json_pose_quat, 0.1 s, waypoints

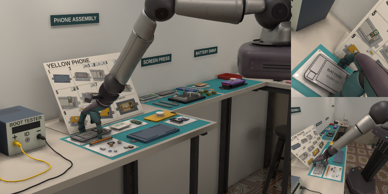R 698 -9 13, 1 -1 -100, 92 -38 2, 76, tips 15 0 125, 24 90 126, 6 92 125, -10 43 57, -22 42 51. Camera 58 1382 525, 28 -93 -24, -96 -29 0
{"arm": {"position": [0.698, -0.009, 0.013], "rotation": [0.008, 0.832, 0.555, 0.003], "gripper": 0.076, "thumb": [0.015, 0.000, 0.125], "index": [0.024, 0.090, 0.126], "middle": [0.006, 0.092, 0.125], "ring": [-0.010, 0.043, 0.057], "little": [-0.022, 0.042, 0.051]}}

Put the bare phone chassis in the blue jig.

{"arm": {"position": [0.699, -0.009, 0.014], "rotation": [0.011, 0.832, 0.554, 0.006], "gripper": 0.082, "thumb": [0.015, -0.002, 0.125], "index": [0.024, 0.095, 0.126], "middle": [0.006, 0.095, 0.125], "ring": [-0.010, 0.041, 0.066], "little": [-0.021, 0.039, 0.060]}}
